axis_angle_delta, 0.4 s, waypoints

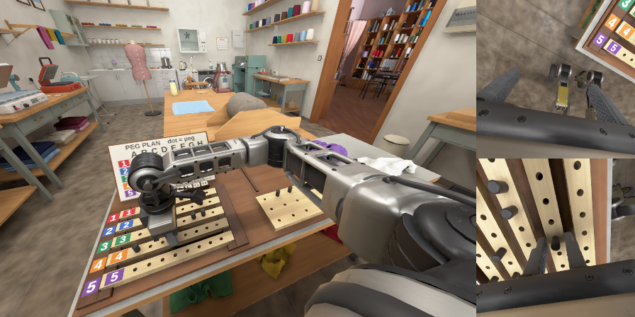R 405 -55 43, 0 0 -100, -97 26 0, 28. L 333 228 183, 0 0 -100, 0 -100 0, 110. Base. Head -36 33. Camera 112 -52 438, 68 -49 -55, -59 -81 0

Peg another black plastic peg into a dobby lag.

right position: -0.3 -1.9 2.8
left position: 0.0 0.0 0.0
base: 0.0 0.0 0.0
